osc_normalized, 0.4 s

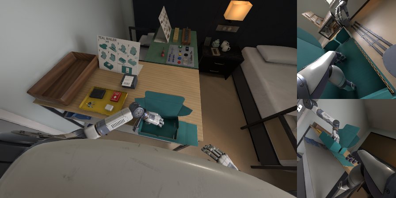R 225 -325 902, 40 52 -76, 51 56 65, 80, tips 15 -1 124, 21 94 125, 4 94 125, -12 95 122, -28 97 106. L 355 26 896, 9 -1 -100, 0 100 -1, 87, tips 15 5 125, 19 -98 125, 4 -98 125, -13 -99 122, -27 -98 106. Base. Head 11 57. Camera 114 13 1601, 53 11 -84, 20 -98 0

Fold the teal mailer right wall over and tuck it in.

[0.043, -0.030, -0.378, 0.127, -0.166, 0.094, -0.73, 0.000, 0.000, 0.000, 0.000, 0.008, 0.000, 0.000, 0.008, 0.000, 0.000, 0.010, 0.000, 0.000, 0.000, 0.000, 0.000, 0.000, 0.000, 0.000, 0.000, 0.000, -0.80, 0.000, 0.000, 0.000, 0.000, 0.000, 0.000, 0.000, 0.000, 0.000, 0.000, 0.000, 0.000, 0.000, 0.000, 0.000, 0.000, 0.000, 0.000, 0.000, 0.000]
